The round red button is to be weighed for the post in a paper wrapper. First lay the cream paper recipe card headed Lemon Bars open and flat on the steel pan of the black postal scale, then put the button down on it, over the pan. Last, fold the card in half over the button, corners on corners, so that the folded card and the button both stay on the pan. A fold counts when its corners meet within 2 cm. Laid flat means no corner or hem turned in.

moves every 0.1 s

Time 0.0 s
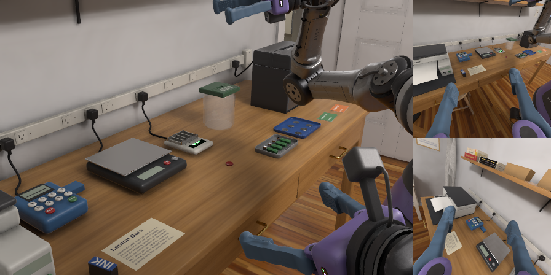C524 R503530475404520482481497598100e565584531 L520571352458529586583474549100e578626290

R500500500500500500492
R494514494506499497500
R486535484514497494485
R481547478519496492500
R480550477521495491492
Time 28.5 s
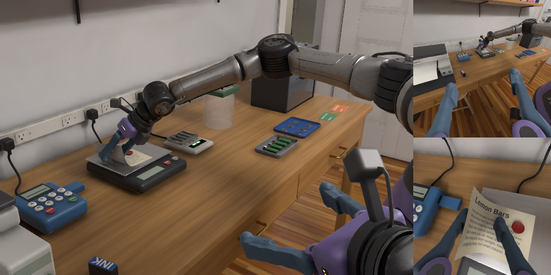C524 R433629510437577508550533580049e542563521 L521571352458529586583474549100e578626290

R505503508486500508490
R505504509485500509490
R504503506485500509490
R504505507488500507490
R503505505493500504492
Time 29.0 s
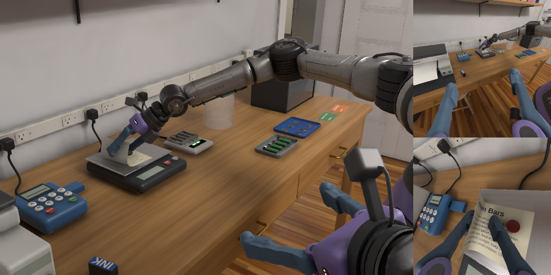C524 R436629513426567491544558569022e551566527 L521571352458529586583474549100e578626290

R502506505499500501500
R501504502
R501504501500500499500
hold
hold
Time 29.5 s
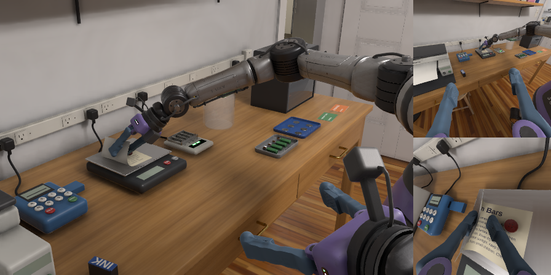C524 R436630514426567491543558569020e552567527 L521571352458529586583474549100e578626290

R502506502505500496493
R502509502511500493490
R501510502515500490500
R500507501518500488500
R500508501520500487500
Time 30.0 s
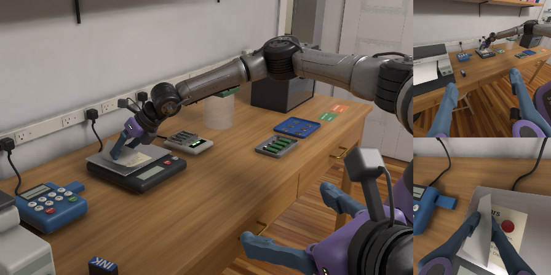C524 R436631514437577508550532580008e546565524 L521571352458529586583474550100e578626290

R500508501519501488500
R500506502512501492500
R501505502503500497506
R501504502493500504500
R501502502485500509517
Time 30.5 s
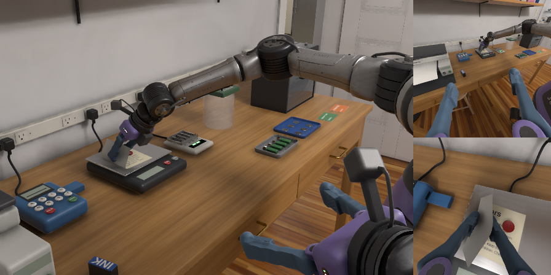C524 R435631513440579513551526582018e542564521 L521571352458529586583474549100e578626290

R501501501482500510500e518503514
R501502500485500508517
R498503496496500502500
R498507495508501494519
R495508491515500490500
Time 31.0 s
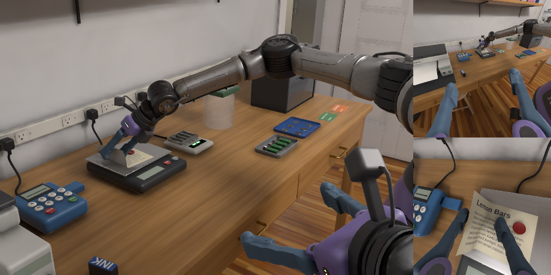C524 R434629510436577508550533580055e545564523 L521571352458529586583474549100e578626290

R495511492518500488515
R495510492515501490500
R497510496511501492500
R498508496506500495500
R499506498502500498500
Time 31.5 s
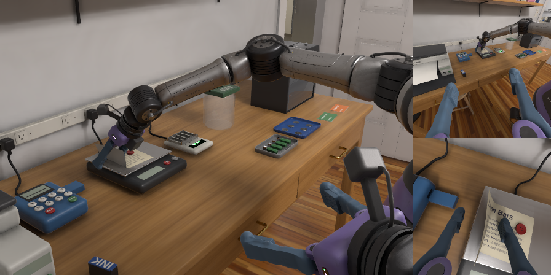C524 R432631507448582526553507584068e534562513 L521571352458529586583474550100e578626290

hold
R500505500
R500505499499500500500
hold
R500505500
R500504500
R500499500
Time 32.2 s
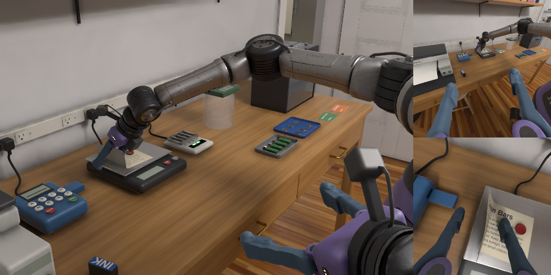C524 R432631507449582526553506584068e534562512 L521570352458529586583474550100e578626290

R501495501499501500504
R504494506501508500500
R508496510502514499500
R508500508502510499500
R506503505
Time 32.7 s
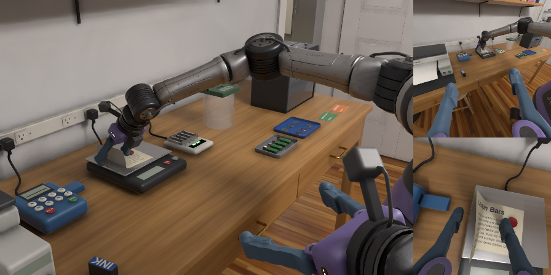C524 R434629510454582535564504576072e534561512 L520571352458529586583474549100e578625290

R503505503
R501506501
R500506500
R500506500499500500490
R502505502498500500500
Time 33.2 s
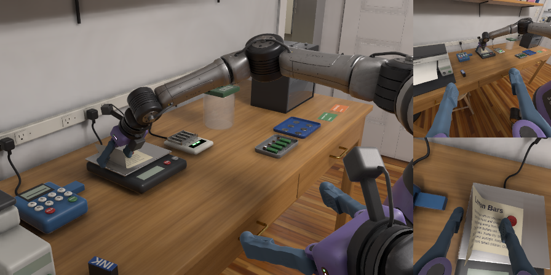C524 R435631511454581535565504576072e534562513 L521570352458529586583474549100e578625290

R504504503497500501480
R504504504
R504505505499500501490e504498504
R504505505500500500500
R503505503500500499500
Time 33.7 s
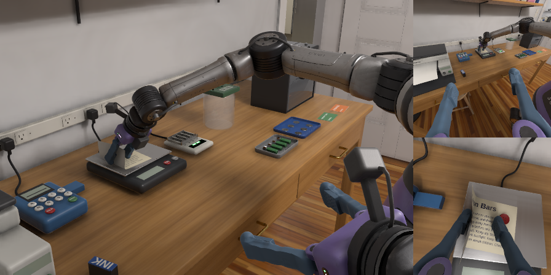C524 R437631512452581534564506576042e536561515 L521571352458529586583474549100e578626290

hold
R502505503500500499500
hold
hold
hold
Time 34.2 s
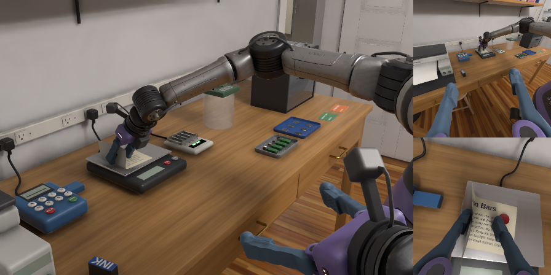C524 R438631513453582534564505576042e536561515 L521571352458529586583474549100e578626290

R502505503498500501496
R502504504496500503492
R503503504494500504500
R502503502492500506497
R502503503491500507500
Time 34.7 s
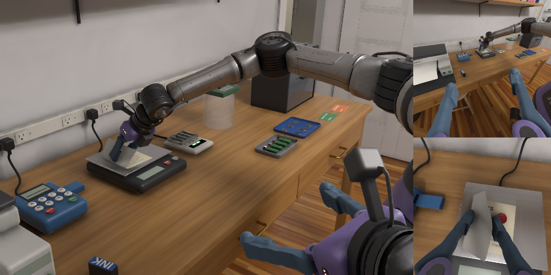C524 R439631514447580527564517575032e540561519 L521571352458529586583474549100e578626290

R502502503490500508497
R503502504488500509500
R503502504486500511495
R504503505485500512500
R503502504486500512497
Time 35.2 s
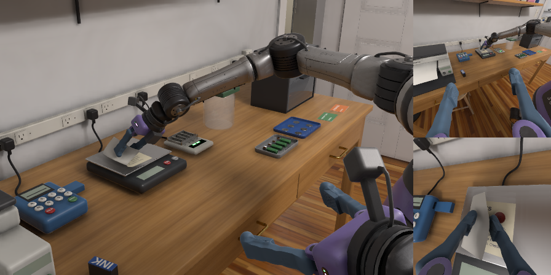C524 R440630516432573509558546568020e551564527 L521571352458529586583474549100e578626290

R503503505488500509500
R502503504491500507500
R502504503495500504500
hold
hold
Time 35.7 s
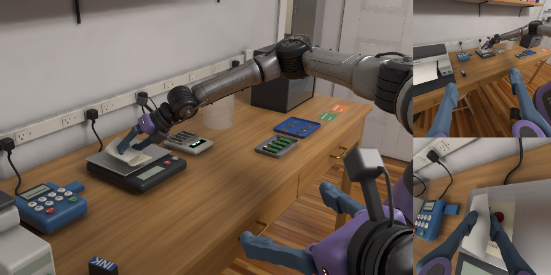C524 R440630517425566501552558562019e556565530 L521571352458529586583474549100e578626290

R500504500502500497509
R499503498505500495521
R497502496508500493500
R497505496510500490523
R494508494514500487500
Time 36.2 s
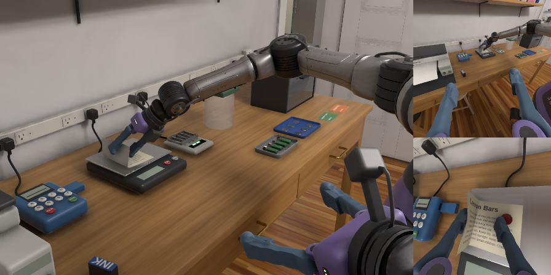C524 R439628514433574510558543569053e551564527 L521570352458529586583474550100e578626290

R494511493518501484520e469493478
R492511491518500485500e466493473 Le501499501
R493511493516501486510
R494506494511501490500
R495500496506500494485
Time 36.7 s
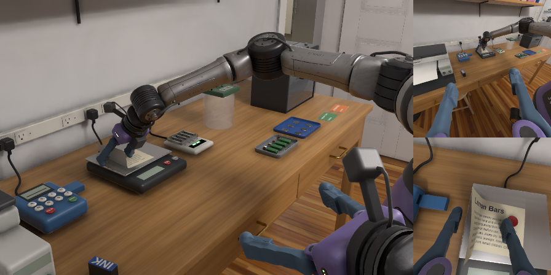C524 R435631510452582532565508576077e536561514 L520571352458529586583474550100e578625290

R493496497503500497500
R491494499
R494497499
R497499500
hold
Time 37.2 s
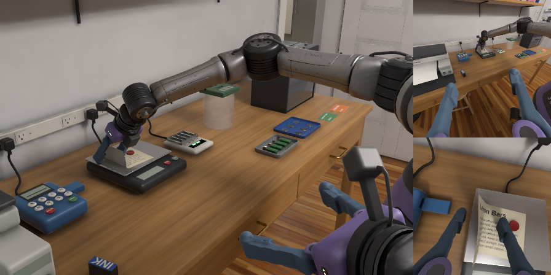C524 R432629510453582534565506576062e532561511 L520571352458529586583474550100e578625290

hold
hold
R499504501
R498507502499501501500
R498506500
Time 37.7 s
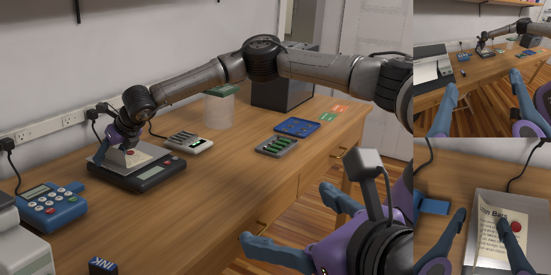C524 R431631510453582533565507575062e532562510 L520571352458529586583474550100e578625290

R497502498
R493501492
R489501488
R488501485
R489501487
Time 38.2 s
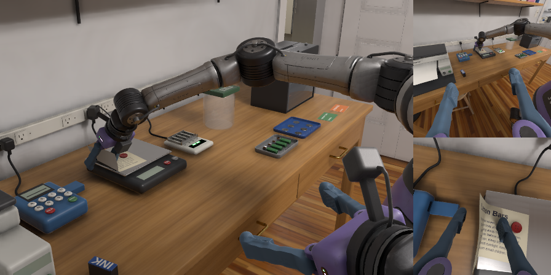C524 R427631505453582534565507575062e528563505 L520571352458529586583474550100e578625290

R491501490
R494500493
R498497496
R501494498500500500496
R505495498
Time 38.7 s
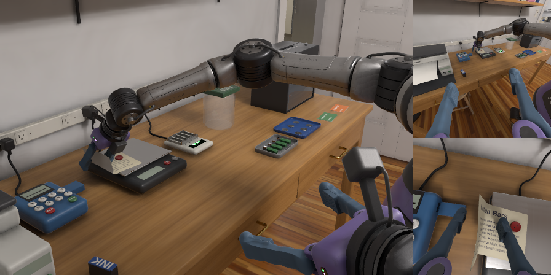C524 R425629502453582533565507575062e526563502 L520571352458529586583474550100e578625290

R507498496
R506500496
hold
hold
R500500500
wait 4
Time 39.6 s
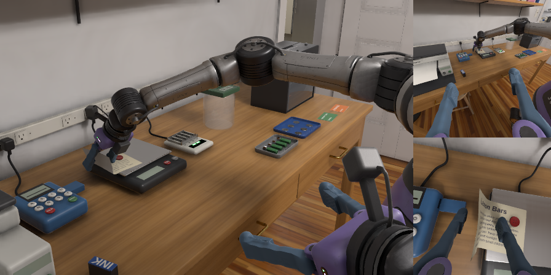C524 R427629501453582534565507575058e527562504 L520571352458529586583474550100e578625290

R501505500503501498500
R501510499506503495496
R500512500509502491500
R501510501512501489488
R502510501514500488500
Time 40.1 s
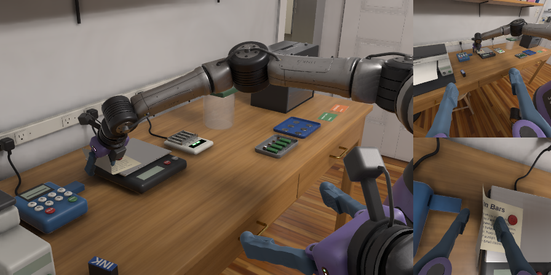C524 R428633501464581546567489573047e522564495 L521570352458529586583474550100e578625290

R502510501513500487490
R504508503512500488500
R503508503511500489490
R504507504510500490500
R503506502508500492496
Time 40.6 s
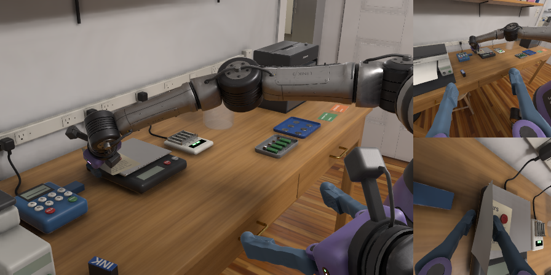C524 R429634502481574564561458567028e516570478 L521571352458529586583474550100e578625290

R503505503505500496500
R502505503500500500500
R501503503493500505500
R501502503488500510500
R501502503485500513500
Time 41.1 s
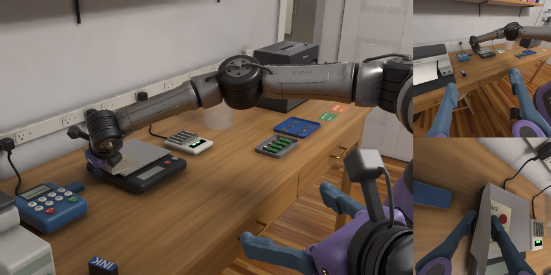C524 R430634503478576561563463569024e517568484 L521571352458529586583474549100e578625290

R501501502484500514497
R502501502484500513496e518488539
R502502503484500513500
R502502503484500513500
R502502502484500513500
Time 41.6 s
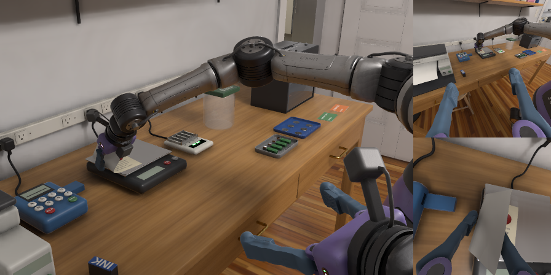C524 R431632504457582539567500574020e527562504 L521571352458529586583474549100e578625290

R502502503485500513500
R502502503485500513497
R503502503485500513500
R502502503484500513497
R503503504485500513500
